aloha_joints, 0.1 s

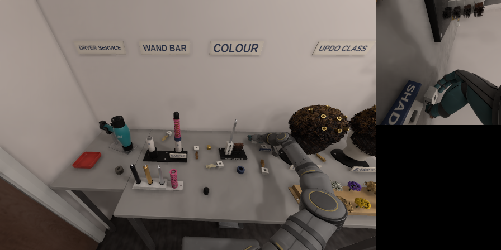R joints 65 75 77 58 -32 42 -106, 654 -257 22, 62 -31 -72, 45 90 0, 38, tips 12 14 104, 18 64 105, 4 65 105. Torso joints 347. Base. Camera 28 161 577, 82 3 -58, 3 -100 0
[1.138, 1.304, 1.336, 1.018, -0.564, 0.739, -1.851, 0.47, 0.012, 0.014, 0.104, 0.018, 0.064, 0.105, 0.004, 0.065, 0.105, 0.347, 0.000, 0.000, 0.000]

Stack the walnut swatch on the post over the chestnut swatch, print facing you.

[1.117, 1.322, 1.332, 0.983, -0.565, 0.744, -1.866, 0.31, 0.012, 0.018, 0.104, 0.018, 0.060, 0.105, 0.004, 0.061, 0.105, 0.347, 0.000, 0.000, 0.000]
